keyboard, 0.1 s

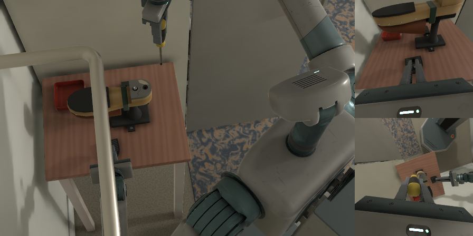R -41 1169 895, 0 100 1, -34 1 -94, 31. L -217 1545 695, -15 60 78, 98 0 19, 10. Base. Camera 1586, 1 88 47, 100 -1 0

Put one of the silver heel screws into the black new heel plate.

R> x31 L> f2 x4
